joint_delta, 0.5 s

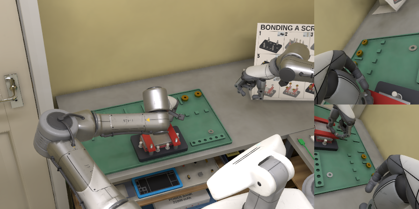R joints 95 89 -91 116 106 -43 -2, 612 -326 997, 0 0 -100, 71 71 0, 11, tips 16 31 122, 18 70 124, 7 47 80, -11 43 71. L joints 91 43 -91 111 57 -49 63, 643 -42 911, 1 -1 -100, -76 65 -2, 4, tips 17 -37 122, 19 -66 124, 7 -48 71, -11 -46 63. Torso joints 626. Base. Camera -352 408 2049, 67 -27 -69, -33 -94 5

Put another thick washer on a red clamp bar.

R500500500500500500500501t500501500i500500500m499500500r500500500 L505505502503507499497507t499505500i499496500m500500507r500502507 B500500500
